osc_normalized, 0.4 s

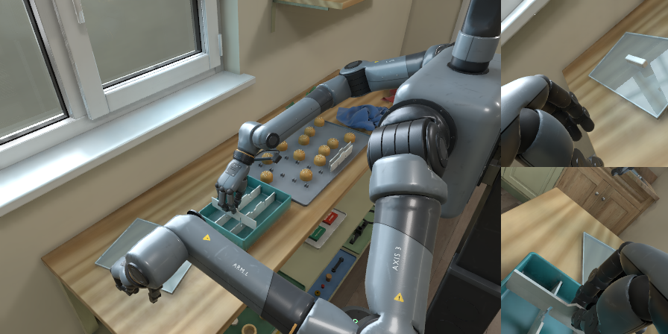R 493 175 83, -1 10 -100, -1 100 10, 0, tips 16 40 123, 24 54 125, 6 54 124, -14 43 56. L 399 540 168, 0 0 -100, -100 0 0, 29, tips 17 -24 123, 26 -70 125, 6 -70 124, -13 -40 67. Base. Camera -57 740 801, 52 -62 -59, -77 -64 -1

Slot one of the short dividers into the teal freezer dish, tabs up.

[0.001, 0.000, -0.119, 0.000, 0.000, 0.000, 1.00, 0.000, 0.000, 0.000, 0.000, 0.000, 0.000, 0.000, 0.000, 0.000, 0.000, 0.000, 0.000, 0.000, 0.000, 0.000, 0.000, 0.000, 0.000, 0.39, 0.000, 0.000, 0.000, 0.000, 0.000, 0.000, 0.000, 0.000, 0.000, 0.000, 0.000, 0.000, 0.000, 0.000, 0.000]
